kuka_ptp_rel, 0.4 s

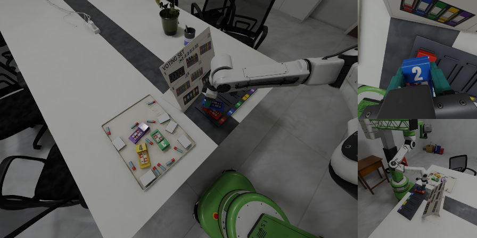R joints 91 74 -122 126 58 -76 14, 649 -202 113, 0 1 -100, 50 -86 -1, 51. Torso joints 509. Base. Head -42 65. Camera 487 154 657, 31 -28 -91, -67 -74 0

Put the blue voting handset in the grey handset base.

PTP_REL {A1 4.83, A2 -3.62, A3 3.66, A4 -12.83, A5 1.86, A6 1.64, A7 8.03}
GRIP(39.2)
